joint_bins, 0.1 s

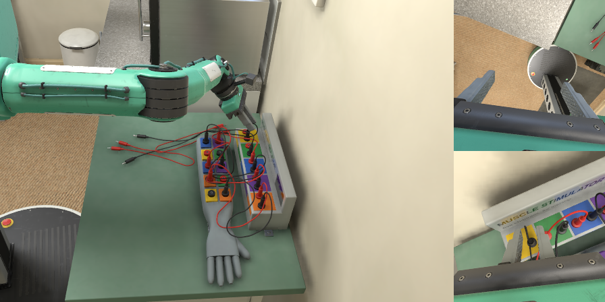R joints 92 18 -114 78 55 -70 100, 774 -130 141, 56 -29 -78, -44 -90 1, 24. L joints 117 77 -79 137 -57 110 -114, 320 328 411, 0 0 -100, 0 -100 0, 110. Torso joints 674. Camera 332 -1048 931, 28 69 -67, 95 -29 10

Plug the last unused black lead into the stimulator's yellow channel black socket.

127 125 129 122 129 129 125 55 128 128 128 128 128 128 128 255 128
